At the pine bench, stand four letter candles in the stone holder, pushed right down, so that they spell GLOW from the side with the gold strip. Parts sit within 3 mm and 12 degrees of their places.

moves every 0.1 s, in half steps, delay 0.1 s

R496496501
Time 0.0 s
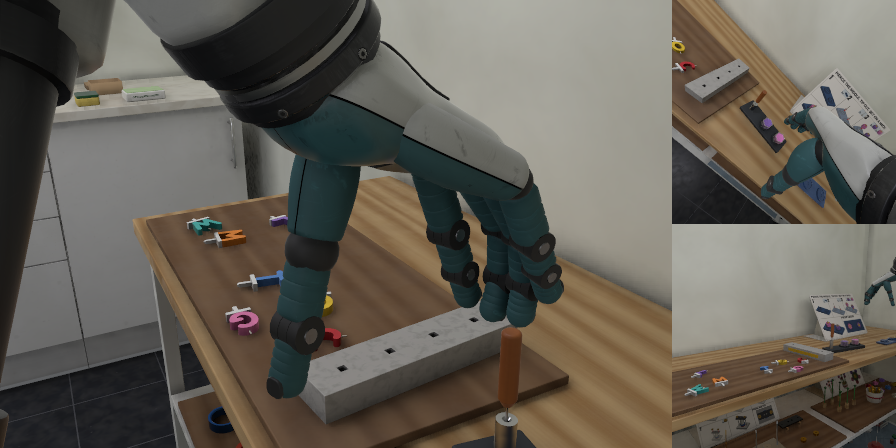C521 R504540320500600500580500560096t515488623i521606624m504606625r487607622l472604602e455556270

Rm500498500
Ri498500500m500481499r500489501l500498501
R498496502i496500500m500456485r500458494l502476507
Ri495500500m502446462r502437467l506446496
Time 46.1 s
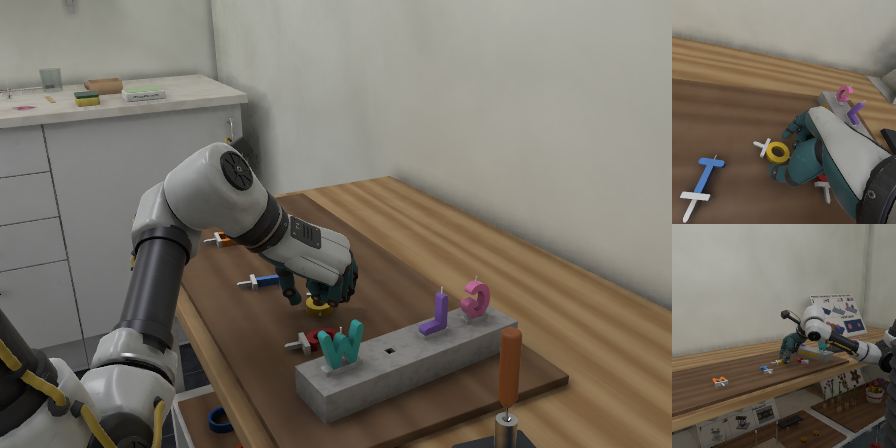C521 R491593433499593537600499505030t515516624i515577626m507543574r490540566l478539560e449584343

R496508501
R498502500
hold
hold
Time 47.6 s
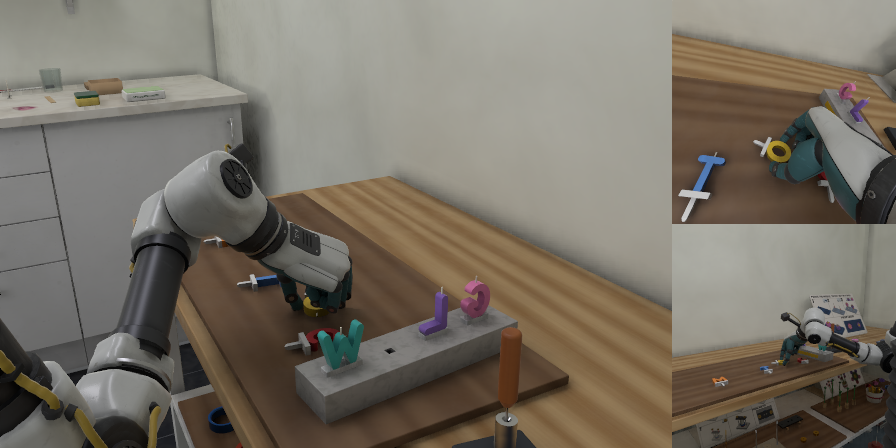C521 R490595433499593537600499505021t515519625i515567626m507543574r490540566l478539560e449584343

Rt500506499i500496499
Rt500512497i501491497m500500498r500500498l501501498
Rt501518495i503486495m500500497r500500497
Rt501519495i503485495m500500497l501501497
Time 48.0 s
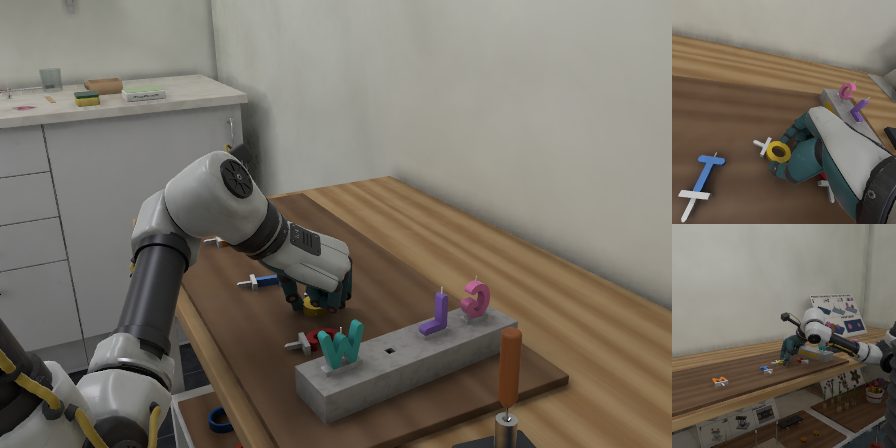C521 R490595433499593537600499505019t516520625i515565625m507544573r490540565l479539559e449584343

Rt500518496m500500497r500500497
Rm500500497r500500497l500500498
R498492500m500500497r500500497l500500498
R500480500m500500497r500501497l500500498
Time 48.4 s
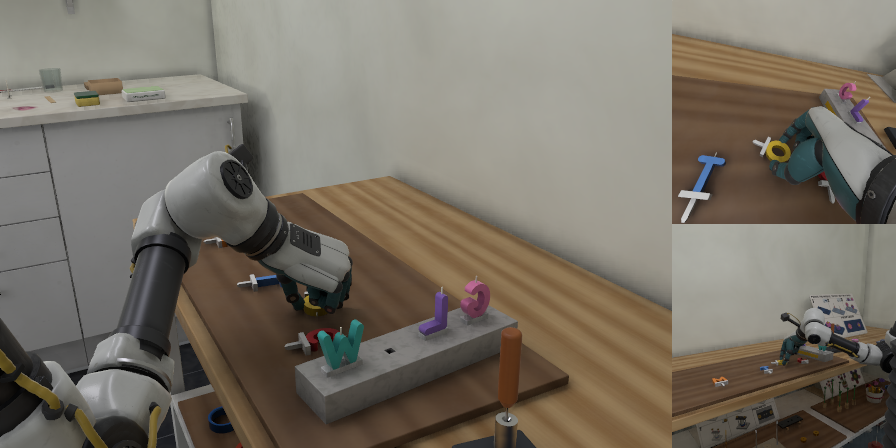C521 R490595433499593537600499505018t515521624i516565625m507544568r490540561l479540555e449584343

R502462500497498497500t501515497i501487496m500500497r500501497l500501498
R505448495492496492500t501510499i500491498m500500497r500501497l500501498
R509448486482494485500t501509499i500493498m500500497r500501498l500501498
R516462478471490478500m500501498r500501499
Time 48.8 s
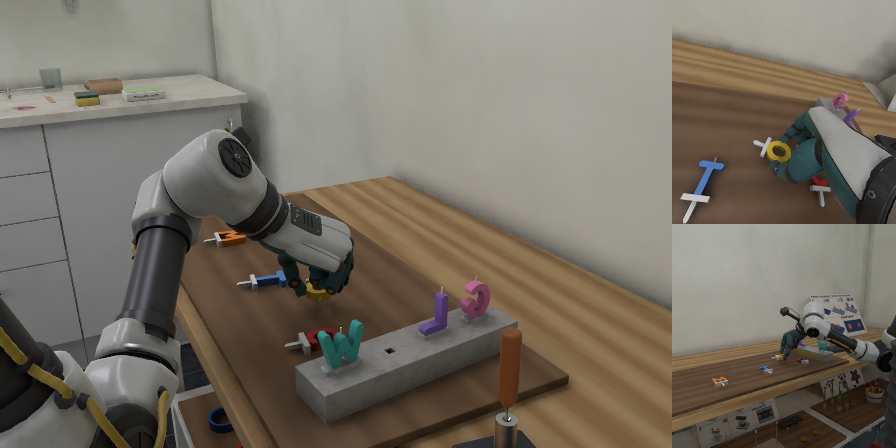C521 R492588433501594534600496507018t515521625i515565625m507544565r490541558l478541553e450583345

R520474471460486474500r500501499
R523480464453484471500m500501500r500501500
R524482460449484472500
R526482460447486473500i501491498
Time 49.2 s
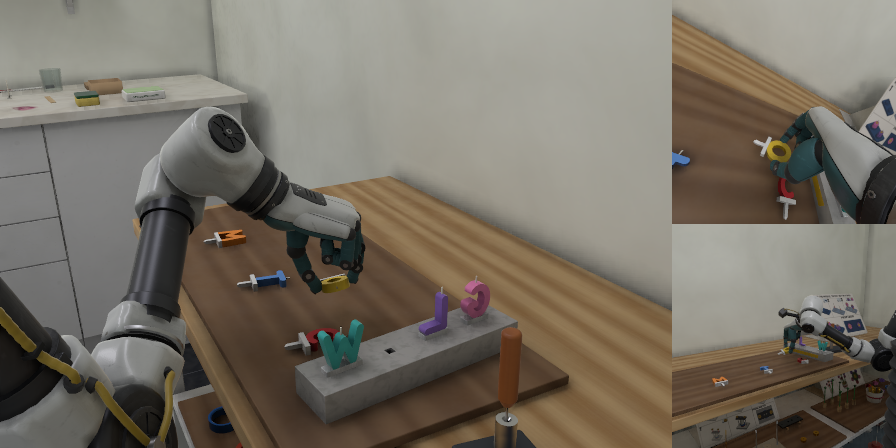C521 R497583426517598508596482519019t515522625i515566625m507545564r490542557l478541552e450582350

R524482460445486475500t501508498i501492498
R522480458446488477500t501510498i501490498
R520478459444490479500t501508498i501492498r500501499l500500499
R520476459443492482500
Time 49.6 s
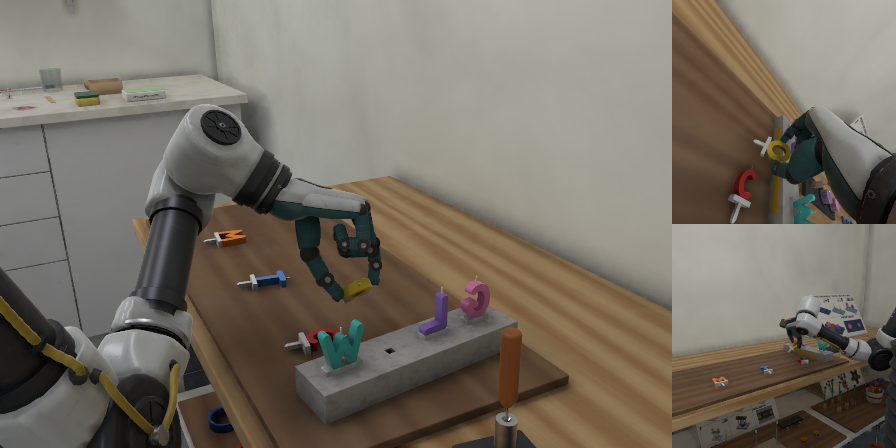C521 R503580416533591474590477536019t515522624i515566625m507545564r490542557l478541552e450582352

R518476459441492484500l501500500
R517476457440494486500t500508499r500499501
R516474460440494488500
R514472460439496491500
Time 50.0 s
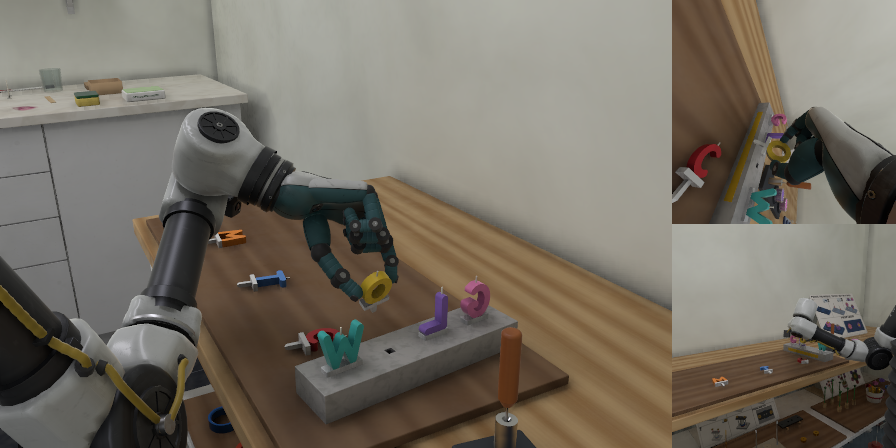C521 R507575407544570443586485548019t515521624i515566625m507545564r490542557l479541552e451581355

R510478463443498494500
R508488470450500495500
R506506478462502496500
R501524487479502498500
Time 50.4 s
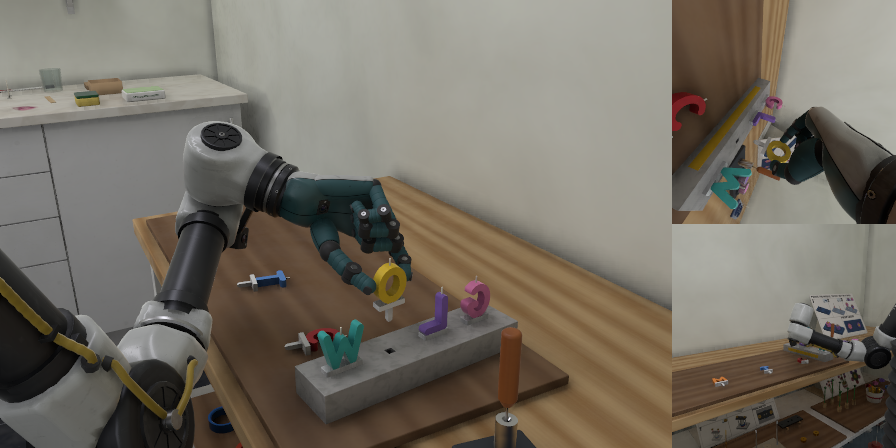C521 R510571400547543423585500552019t515521624i515566625m507545564r490542557l479541552e453580355

R499528494492500500500
R498516498
R498504498500500500500
R498500498
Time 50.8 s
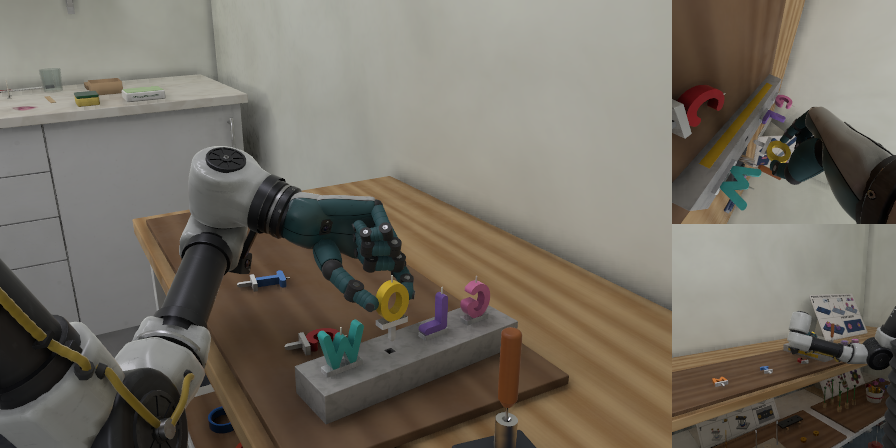C521 R510575399547537420586504552019t515521624i515566625m507545564r490542557l479541552e452581353

hold
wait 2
R498500498
R498504498
R497508497500502500500
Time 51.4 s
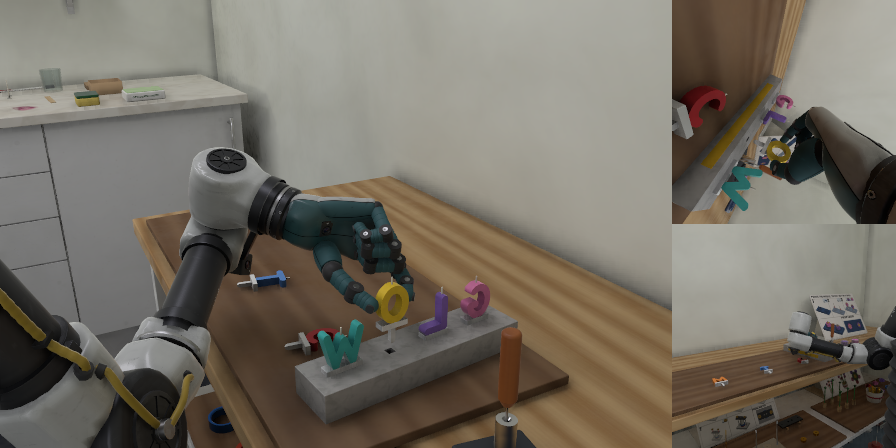C521 R510576398547537420586504551019t515521624i515566625m507545564r490542557l479541552e451581353

R499508496
R497508497
R498508498
R498508498
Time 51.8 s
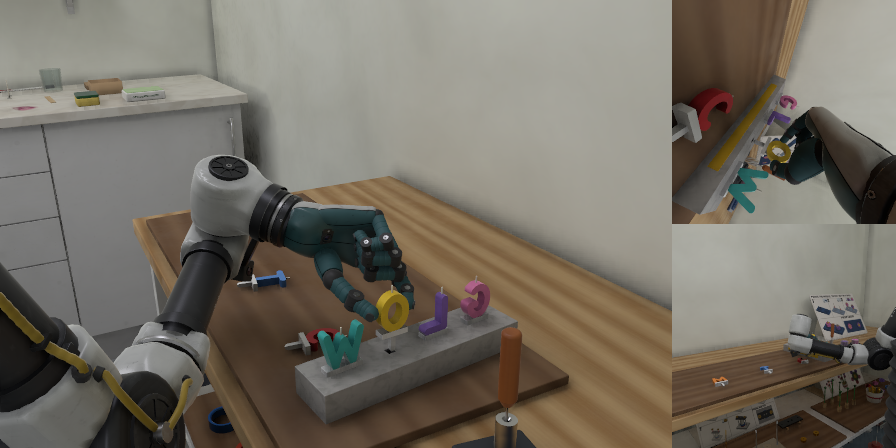C521 R510578398546537419586504551019t515521624i515566625m507545564r490542557l479541552e451581353

R498508498
R498510498
R498510498
R498510498
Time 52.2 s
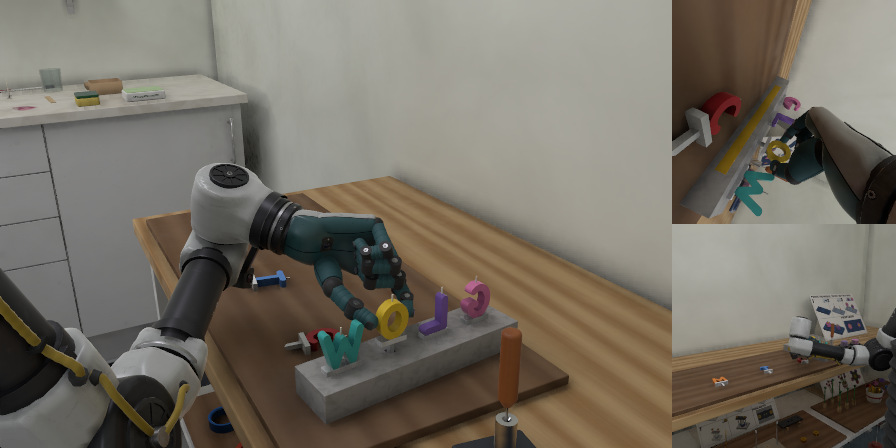C521 R510581398546537419586504551019t515521624i515566625m507545564r490542557l479541552e450582352

R498508498
R498508498
R500508498
R500506498
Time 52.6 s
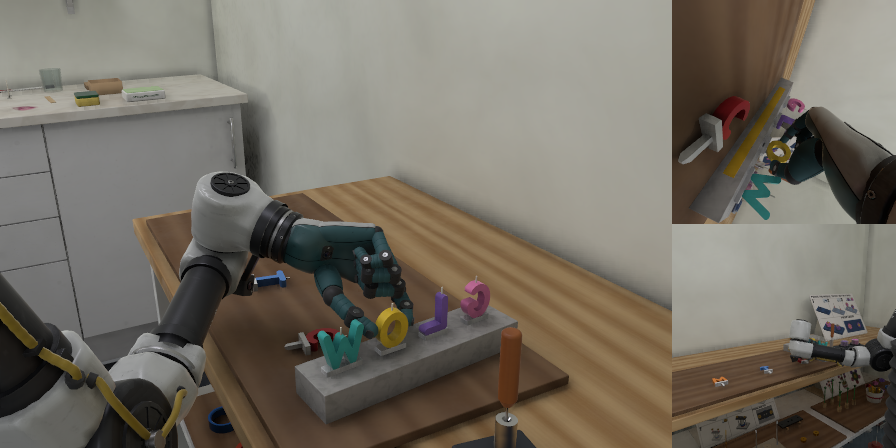C521 R510583398546537419586504551019t515521624i515566625m507545564r490542557l479541552e450582351

R498496498t501510498i502491498
Rt502511498i502490498r500501499
Rt501511498
Rm500500499l500501499
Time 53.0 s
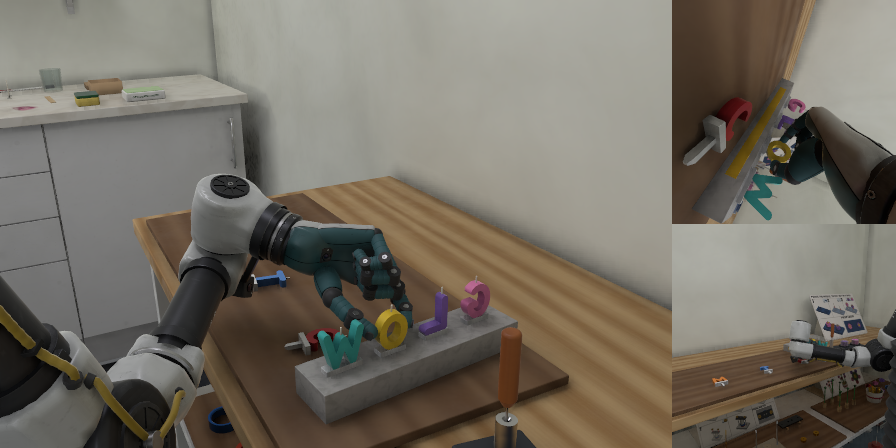C521 R510583398546537419586504551019t515522624i515566625m507545564r490542557l479541552e450582351

hold
hold
R500498498t501509499i501491498
R500500498t500504499i500496499
Rt500499500i500501500
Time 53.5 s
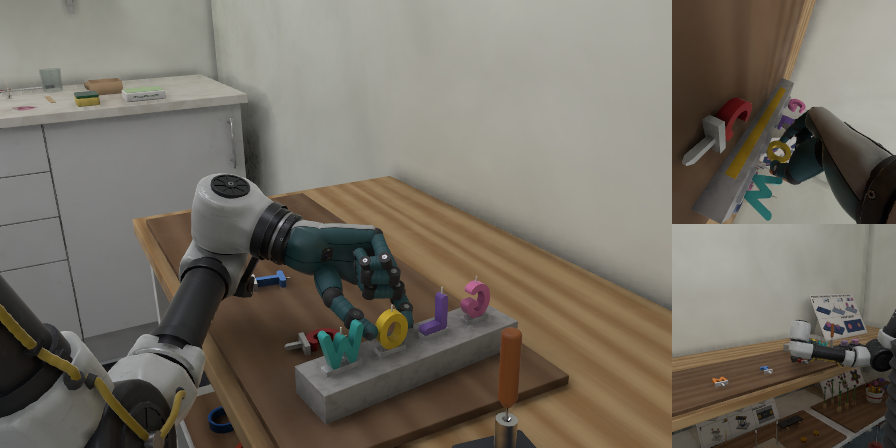C521 R510583398546537419586504551019t515521624i515566626m507545563r490543556l478542551e450582351

R498498500t500498500i500503500
R495492505t500496500i500505500
R488484513i500504500
R480472521t500499500i500506500m500499503r500499502l500499501
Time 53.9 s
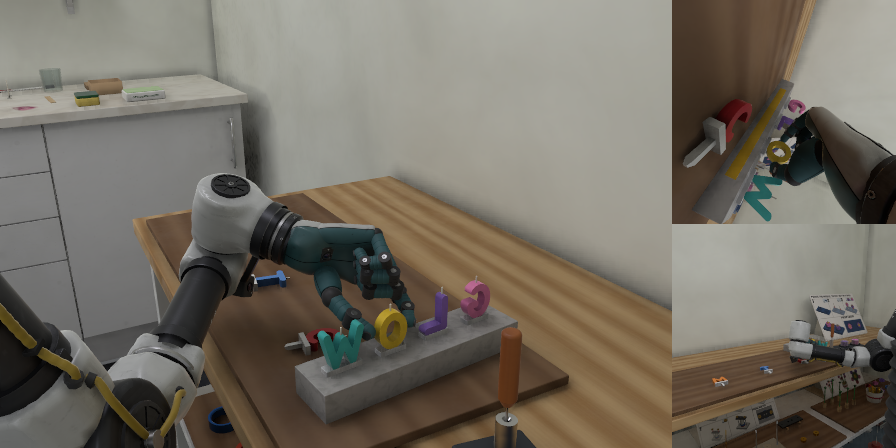C521 R509583399546537419586504551025t514518624i515570626m507545563r490543556l478542551e450582352

R473460524t500502500i500504500m500499506r500498503l500500503
R462446521500498498500t501502500i500502500r500499503l500499503
R455434510m499500506r500499506l501498506
R452432496t500501500m499500506r500499505
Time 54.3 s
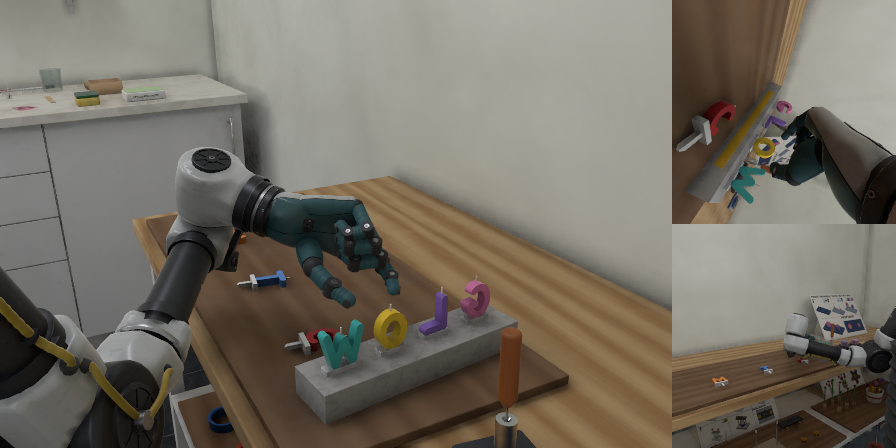C521 R504575403547537420586503552025t515519624i515574626m507544569r490541560l478541554e446582358

R457436489r500499505l500500503
R464452485m500500502l500500502
R474464485500500500500m500500501
R485480489l500499501
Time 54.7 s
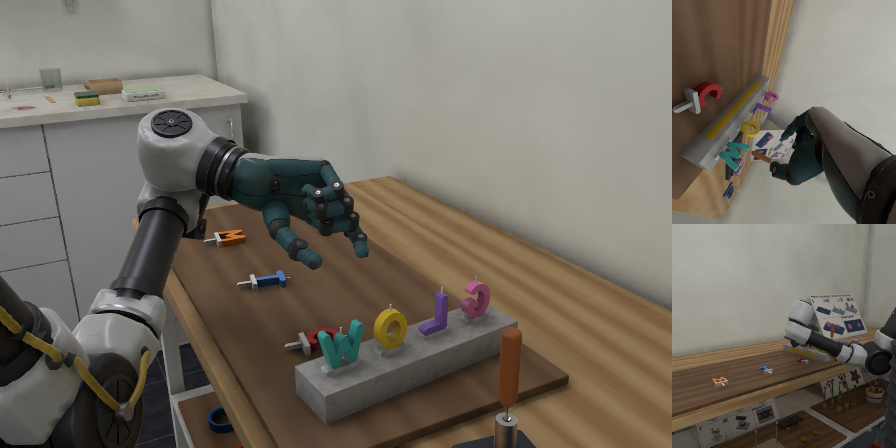C521 R496564401547537420586503552025t515519624i515574626m506543574r490540566l479540559e441581362

hold
hold
R498496498
hold
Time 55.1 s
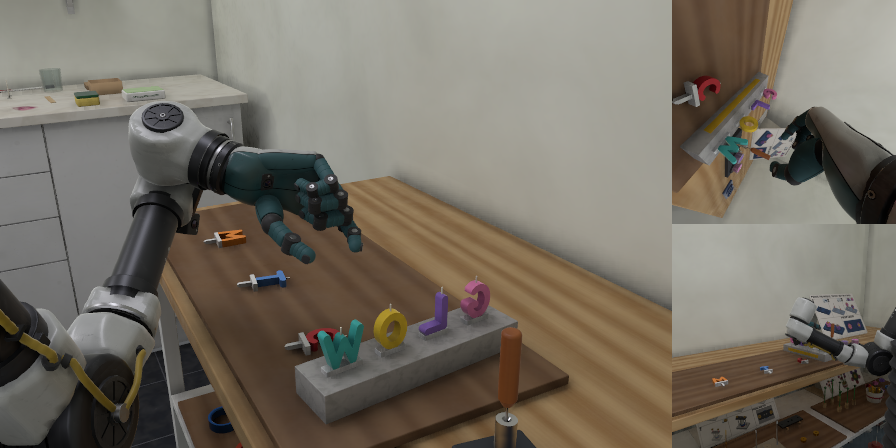C521 R495563401547537420585503552024t515519624i515574626m506543574r490540566l478539559e440582362

hold
hold
hold
hold
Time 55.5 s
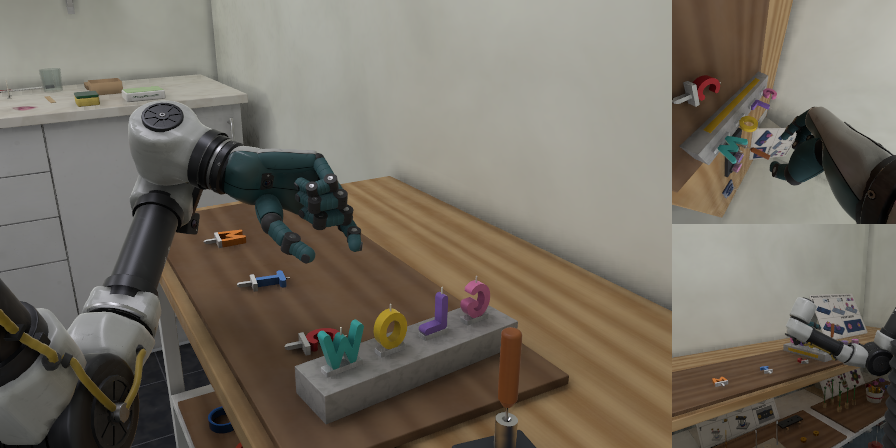C521 R495562401547537420586503552024t515519624i515574626m506543574r490540566l478539559e440582362

hold
hold
hold
hold
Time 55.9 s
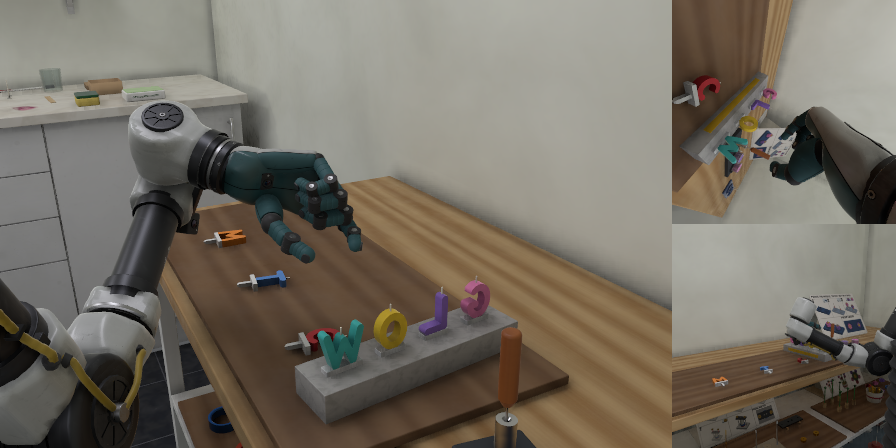C521 R495562401547537420586503552024t515519624i515574626m506543574r490540566l478539559e440582362

done
